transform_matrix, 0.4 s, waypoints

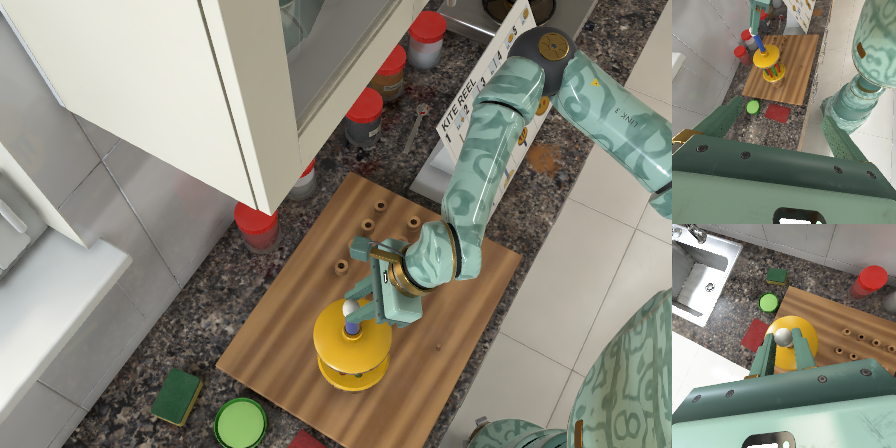R 495 -126 391, 57 12 -81, 20 -98 0, 24. L 402 261 511, 7 -74 -67, -88 27 -39, 110. Camera 441 228 1325, 10 -46 -88, -99 -14 -3
right matrix: 0.798 0.202 0.568 0.495 0.164 -0.979 0.118 -0.126 0.580 -0.001 -0.815 0.391; gripper: 0.024
left matrix: -0.472 -0.879 0.069 0.402 -0.613 0.271 -0.742 0.261 0.634 -0.392 -0.666 0.511; gripper: 0.110

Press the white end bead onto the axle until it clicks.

right matrix: 0.800 0.203 0.564 0.497 0.164 -0.979 0.118 -0.126 0.577 -0.002 -0.817 0.378; gripper: 0.014
left matrix: -0.471 -0.879 0.069 0.402 -0.613 0.271 -0.743 0.261 0.634 -0.392 -0.666 0.511
